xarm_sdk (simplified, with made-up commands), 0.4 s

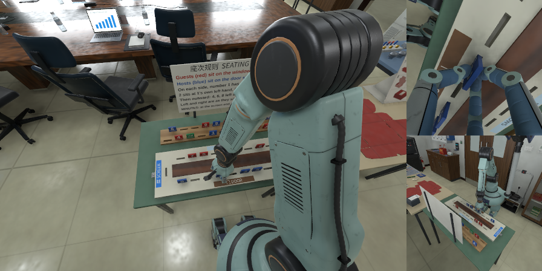R 272 104 24, -1 0 -100, 100 9 -1, 3, tips 0 -12 145, 5 6 144, -5 6 144. Base. Camera 42 205 719, 55 -4 -83, -7 -100 0
arm.set_servo_cartesian([272.3, 104.5, 23.6, -179.6, -0.2, 95.4])
arm.set_gripper_position(15)
arm.move_thumb(0.0, -12.4, 145.3)
arm.move_index(5.1, 5.7, 143.9)
arm.move_middle(-5.4, 5.6, 143.8)
base.move(0.0, 0.0, 0.0)

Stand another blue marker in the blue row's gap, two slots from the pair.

arm.set_servo_cartesian([273.6, 104.5, 22.6, -179.6, -0.2, 95.5])
arm.set_gripper_position(59)
arm.move_thumb(0.0, -17.4, 145.5)
arm.move_index(9.2, 7.5, 144.2)
arm.move_middle(-9.5, 7.5, 144.1)
